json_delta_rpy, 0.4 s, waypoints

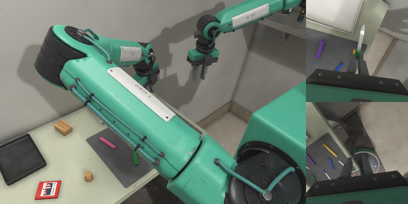R 528 -150 162, 0 0 -100, -28 -96 0, 27. L 618 28 105, 6 -30 -95, 24 -92 31, 8. Camera 16 495 684, 60 -48 -64, -60 -80 5

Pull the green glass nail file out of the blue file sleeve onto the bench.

{"right": {"position": {"x": 4.2, "y": -63.4, "z": 37.5}, "rotation": {"roll": -0.3, "pitch": 0.1, "yaw": 0.0}}, "left": {"position": {"x": 56.7, "y": -49.0, "z": -59.5}, "rotation": {"roll": 17.9, "pitch": 3.7, "yaw": 5.8}, "grip": 0.00}}
